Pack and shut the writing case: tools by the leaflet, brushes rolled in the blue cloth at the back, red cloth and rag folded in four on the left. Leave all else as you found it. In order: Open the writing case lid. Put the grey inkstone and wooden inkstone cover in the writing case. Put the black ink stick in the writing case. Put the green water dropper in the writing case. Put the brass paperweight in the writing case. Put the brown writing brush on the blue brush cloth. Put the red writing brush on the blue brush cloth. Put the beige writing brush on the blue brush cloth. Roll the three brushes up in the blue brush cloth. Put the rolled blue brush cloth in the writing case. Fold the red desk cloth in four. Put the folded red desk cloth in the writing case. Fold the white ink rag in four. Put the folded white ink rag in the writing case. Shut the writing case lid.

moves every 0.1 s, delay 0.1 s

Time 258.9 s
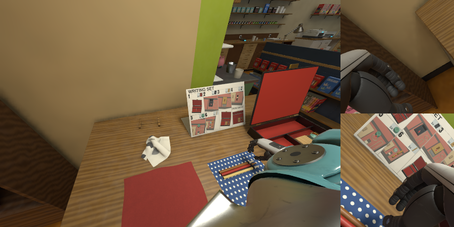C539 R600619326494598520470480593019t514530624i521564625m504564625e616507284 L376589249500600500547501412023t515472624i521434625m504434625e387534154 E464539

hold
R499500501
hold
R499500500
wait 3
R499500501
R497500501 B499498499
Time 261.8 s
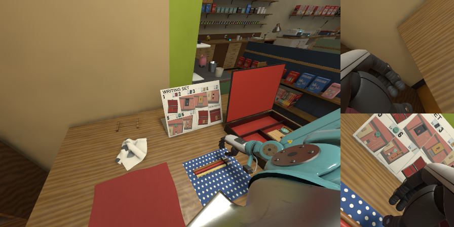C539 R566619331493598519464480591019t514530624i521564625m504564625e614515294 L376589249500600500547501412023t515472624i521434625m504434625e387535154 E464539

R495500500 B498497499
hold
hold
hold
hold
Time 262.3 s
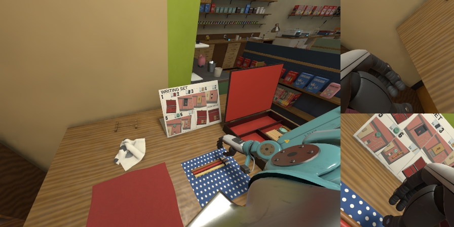C539 R564619332493598519463480591019t514530624i521564625m504564625e615516295 L376589249500600500547501412023t515472624i521434625m504434625e387535154 E464539

hold
E501501
E517505
E545512
E578521
E602528
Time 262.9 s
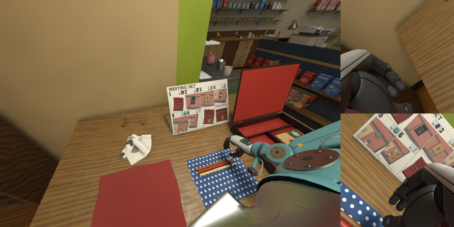C541 R574618324495598520473480594019t514530624i521564625m504564625e621515283 L379589263500600501537501407023t515472624i521434625m504434625e380534167 E471541

E609530
E595526
E564517
hold
hold
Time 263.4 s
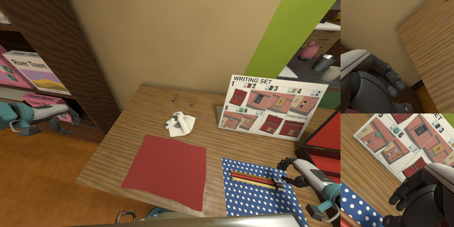C548 R610616280505598520521480596019t514530624i521564625m504564625e631513222 L408586318500600501489501401023t515472624i521434625m504434625e364531233 E499548

hold
hold
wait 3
R499500501
R499500503 B498500499
R498500505 B497499498
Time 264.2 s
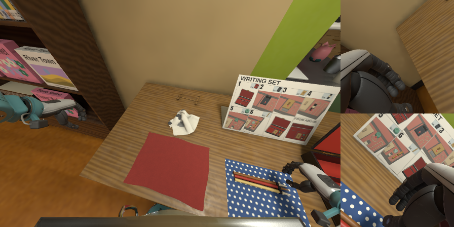C549 R611616278505598520523480595019t514530624i521564625m504564625e631513219 L410586320500600501487501401023t515472624i521434625m504434625e364531236 E500549

R498500506500499500500 B496498497
R497500509 B494498497
R496500511 B493498496
R495500512500499500500 B492498495
R494500514 B490498495
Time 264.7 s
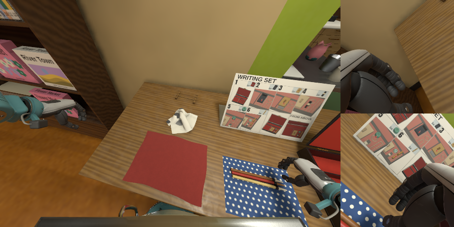C549 R609616282505598520522480595019t514530624i521564625m504564625e632514221 L410586320500600501487501401023t515472624i521434625m504434625e364531237 E500549

R494500516500499500500 B489497494
R493500517500499500500 B489496493
R493500519500498500500 B488496493
R493500521 B487496493
R491499521501498500500 B486496492
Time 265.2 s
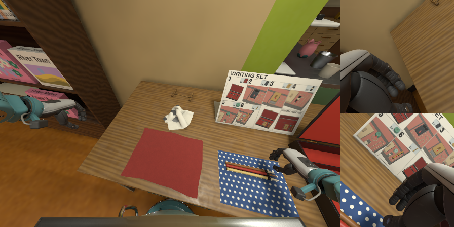C549 R606616291504598519520480596019t514530624i521564625m504564625e633519225 L410586320500600500487500401023t515472624i521434625m504434625e363531237 E500549

R490500521 B485496492
R491500523500498500500 B485496492
R490500524500498500500 B485496491
R490499524500498500500 B484496491
R489500523500498500500 B484496491
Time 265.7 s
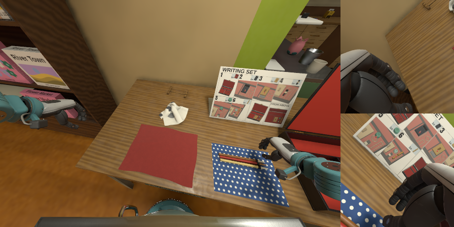C549 R600616304504598520516480597019t514530624i521564625m504564625e635527230 L410586320500600501487501401023t515472624i521434625m504434625e364531237 E500549

R489500523 B484495491
R489500523500498500500 B484495491
R490500523 B484496491
R489499523501498500500 B485496491
R489499522 B485496491
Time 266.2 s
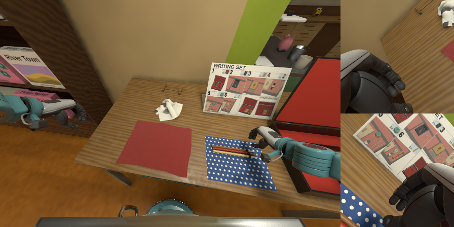C549 R595616316503598519514480597019t514530624i521564625m504564625e635537237 L410586320500600501487501401023t515472624i521434625m504434625e364531237 E500549

R490500521500498500500 B486496492
R490500520500498500500 B487496492
R490500518 B487496493
R491500517500499500500 B488496493
R492500516 B489497494
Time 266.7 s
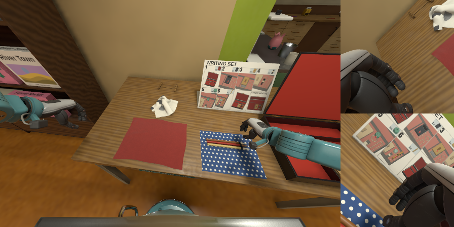C549 R589616326502598520511480597019t514530624i521564625m504564625e633547243 L410586320500600501487500401023t515472624i521434625m504434625e364531237 E500549

R493500515500499500500 B490497494
R493500513500498500500 B491498495
R494500511 B492498496
R495500509 B494498497
R496500507 B495498497
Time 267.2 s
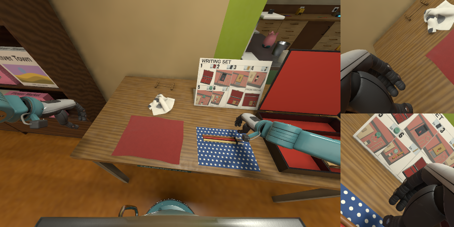C549 R586616334502598520508480598019t514530624i521564625m504564625e631553249 L410586320500600501487501401023t515472624i521434625m504434625e364531237 E500549

R497500506 B496499497
R498500503
hold
R499500496500499500500 B500499500
R498500495
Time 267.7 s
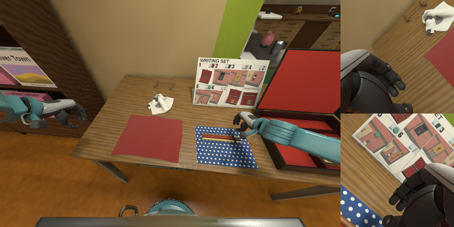C549 R585616335502598520508480598019t514530624i521564625m504564625e631555250 L410586320500600501487501401023t515472624i521434625m504434625e364531236 E500549

R498500497 B499498499
R496500500 B499497499
R494500501 B499495499
R493500502 B499494499
R492500502 B499493498
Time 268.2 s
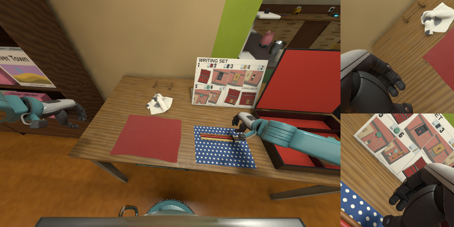C549 R583616334502598520508480598019t514530624i521564625m504564625e630555250 L410586320500600501487501401023t515472624i521434625m504434625e364531236 E500549

R491500502500499500500 B500493498
R489500502 B500492498
R488501503 B499491498
R487500502 B499490497
R486500502501499500500 B499489497
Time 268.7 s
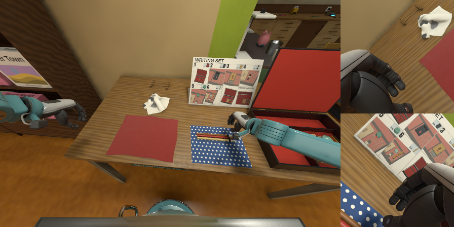C549 R577616336502598520507480598019t514530624i521564625m504564625e628558253 L410586320500600501487501401023t515472624i521434625m504434625e363531236 E500549

R485500503 B498488497
R484500503 B498488497
R483499503 B499487497
R482500504500499500500 B499486497
R482501504e491507513 B498486496
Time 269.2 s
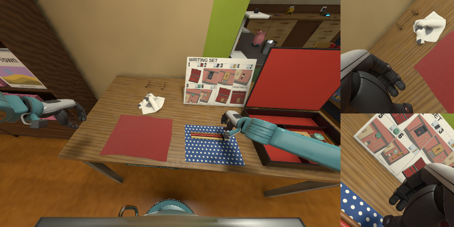C549 R568616337501598521506479598019t514530624i521564625m504564625e624564258 L410586320500600501487501401023t515472624i521434625m504434625e363531237 E500549

R481500503 B498486496
R480499503500499500500 B498485496
R480501504 B499484496
R480501504500499500500 B499484496
R479500504500499500500 B498483496
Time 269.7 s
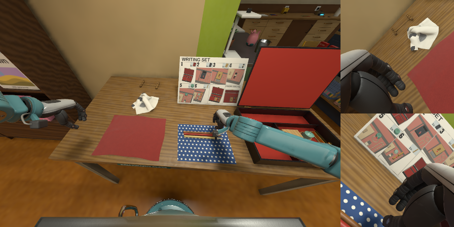C549 R558616339501598520504480598019t514530624i521564625m504564625e618568265 L410586320500600501487501401023t515472624i521434625m504434625e363531236 E500549

R478499503 B498483496
R478500503500499500500 B498483496
R478501504 B498483496
R478500504500499500500 B498483495
R478499503500499500500 B498484495
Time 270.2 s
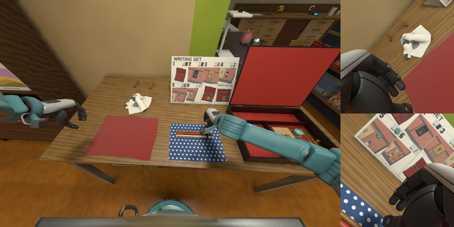C549 R547616341501598520503480598019t514530624i521564625m504564625e610574271 L410586320500600501487501401023t515472624i521434625m504434625e363531236 E500549

R478500503500499500500e485505513 B498484496
R478500503500499500500 B498483496
R479500503500499500500 B499483496
R479500503 B499484496
R479500503500499500500 B498484496
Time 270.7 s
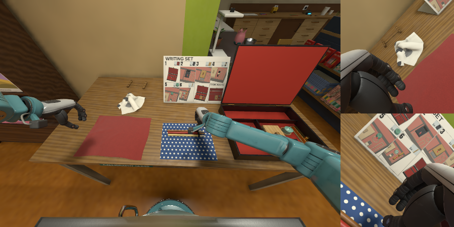C549 R535616343501598520501480598019t514530624i521564625m504564625e601577278 L410586320500600501487501401023t515472624i521434625m504434625e363531236 E500549

R479500502 B498485496
R481500502500499500500 B498485496
R482500502 B498485496
R482500502500499500500 B499486496
R483500502 B499487497
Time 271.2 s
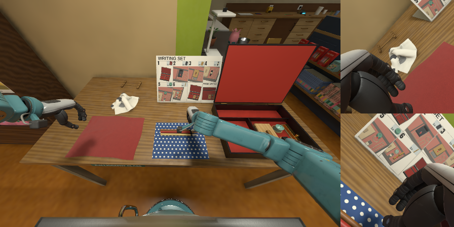C549 R525616344500598520499480598019t514530624i521564625m504564625e593580282 L410586320500600501487501401023t515472624i521434625m504434625e363531236 E500549

R483500503e487500507 B499488497
R485500502e488499507 B499488497
R486499501500499500500 B499489497
R486500501 B498490497
R487500501 B499490498
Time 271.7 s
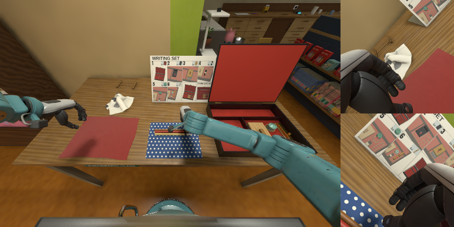C549 R516616345500598520498480598019t514530624i521564625m504564625e586581286 L410586320500600501487501401023t515472624i521434625m504434625e363531236 E500549

R488500501 B499491498
R491500502 B499492498
R491500501500499500500 B499494498
R492500500 B500495499
R493500501 B500495499
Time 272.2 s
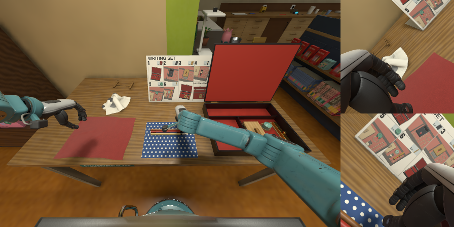C549 R511616346500598520497480598019t514530624i521564625m504564625e581582287 L410586320500600501487501401023t515472624i521434625m504434625e364531237 E500549

R496500501 B500496499
R498500500 B499497499
R498500500
R498500500
hold
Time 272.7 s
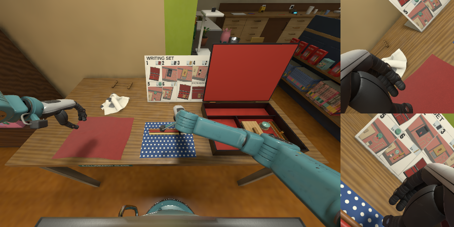C549 R509616346500598520497480598019t514530624i521564625m504564625e579582288 L410586320500600501487501401023t515472624i521434625m504434625e364531237 E500549

hold
hold
R501501501499500500500 L506504505t500498500i500501500m500501500
R503503502 L513509510500499500500t501496500
R505504504498500500500 L519514515500498500500t500499500m500501500
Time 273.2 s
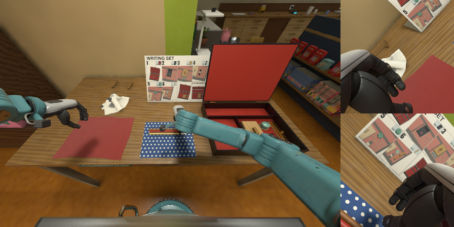C549 R509616346500598519497481598019t514530624i521564625m504564625e579582288 L412587322500600501487501401022t515471624i521435625m504435625e364533238 E500549

R505504504498500500500 L522516517500498500500t501497500i499502500m500502500
R506504504498500500500 L525517519500498500500t500501500i500501500m500501500
R506505504497501500500 L527518520500497500500
R507506504497501500500 L529519520
R506505504497500500500 L529520519500498500500
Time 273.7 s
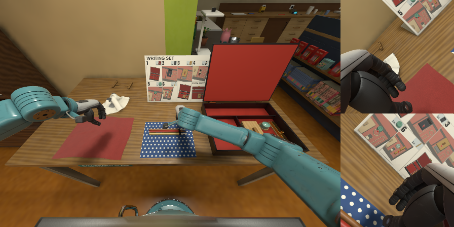C549 R512619348500599515498485599019t514530624i521564625m504564625e580582288 L425596331500600500491500400019t515470624i521436625m504436625e369553253 E500549

R507505504497500500500 L529520518500498500500
R506505505497500500500 L530519517500497500500
R506505505497500500500 L530520517
R506505504497500501500 L530520516501498500500
R507505504498501500500 L530520516
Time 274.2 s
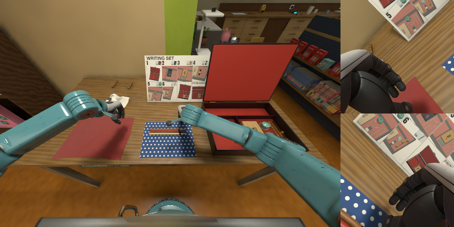C549 R516621350500600509498491600019t514530624i521564625m504564625e582581288 L440607340500600499495499400019t515471624i521436625m504436625e382569268 E500549

R506506504498501500500 L531519515500499500500
R506506505497500500500 L531519515500498500500e528514519
R507505505497500500500 L531520515e528512518
R507505504497500500500 L531520514501498500500
R506505504497501500500 L531519513
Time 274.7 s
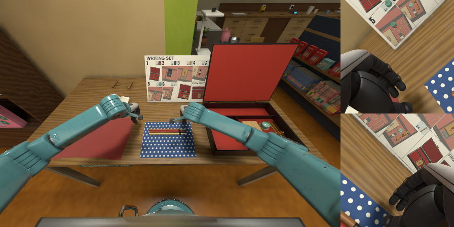C549 R519624352500600505499495600019t514530624i521564625m504564625e583580288 L457617348500600500498500400019t515471624i521436625m504436625e397577278 E500549

R505504504 L529518512500499500500
R505504504498500500500 L526516510500499500500
R505504503498500500500 L521513508
R503503502 L516510506501499500500
R501501501499500500500 L509505503
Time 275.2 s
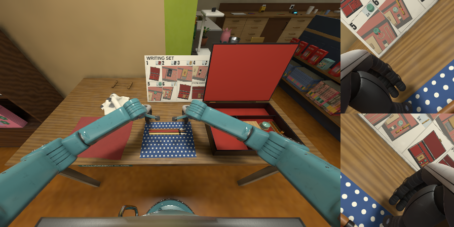C549 R522626354500600501499499600019t514530624i521564625m504564625e583580288 L470626353500600500500500400019t515471624i521436625m504436625e411583284 E500549

hold
hold
R500500500
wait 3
R501501499
hold
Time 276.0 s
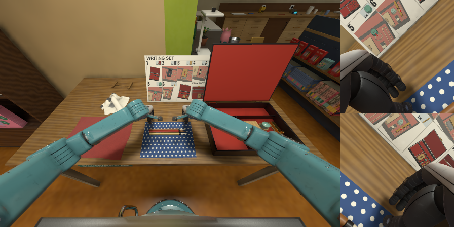C549 R522627354500600500499500600019t514530624i521564625m504564625e583580288 L472627354500600500501500400019t515471624i521436625m504436625e414583284 E500549

hold
hold
R500502500 L500502500
R500504500 L500505500
R499506500 L500507499
R499508499 L500508499
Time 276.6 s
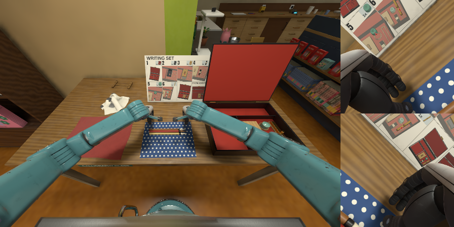C549 R522628354500600500499500600019t514530624i521564625m504564625e583580288 L472628354500600500501500400019t515471624i521436625m504436625e414584284 E500549

R500509499 L500509499
R501509499 L500509500
R500508500 L500508500
R500508500 L500508500
R500507500 L500507499
